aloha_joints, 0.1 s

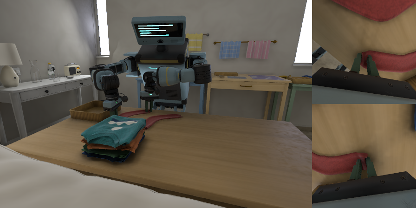R joints 116 22 -87 74 86 -91 -39, 599 -132 13, -7 0 -100, 100 0 -7, 16. L joints 120 13 -97 116 80 -82 -37, 377 -16 14, 4 -5 -100, 63 -78 6, 18. Torso joints 305. Base. Camera 1383 343 354, -92 -28 -27, -29 96 0
[2.096, 0.226, -1.695, 2.025, 1.403, -1.436, -0.648, 0.17, 2.018, 0.392, -1.517, 1.284, 1.497, -1.580, -0.683, 0.14, 0.305, 0.000, 0.000, 0.000]

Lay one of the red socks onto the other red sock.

[2.093, 0.225, -1.696, 2.019, 1.397, -1.431, -0.652, 0.14, 2.013, 0.399, -1.519, 1.297, 1.493, -1.576, -0.676, 0.12, 0.305, 0.000, 0.000, 0.000]
